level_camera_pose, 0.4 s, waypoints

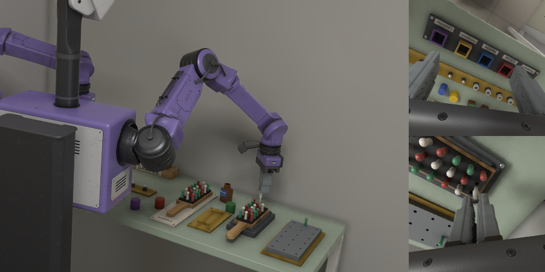R 269 741 1795, 0 100 0, -23 0 97, 9. L -344 615 1836, 0 100 0, -99 0 17, 94. Base. Camera 847, 3 31 95, 99 -10 0
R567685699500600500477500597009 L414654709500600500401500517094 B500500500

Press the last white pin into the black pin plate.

R567687699500600500477500597000
